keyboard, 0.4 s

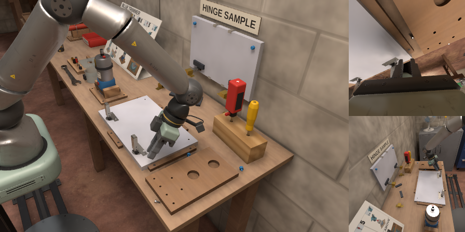R -62 568 599, -48 86 -15, 14 -10 -99, 20. Camera 624, 1 58 81, 100 -1 0

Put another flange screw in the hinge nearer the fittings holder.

> d15 f2 s100 i11 q23 l18
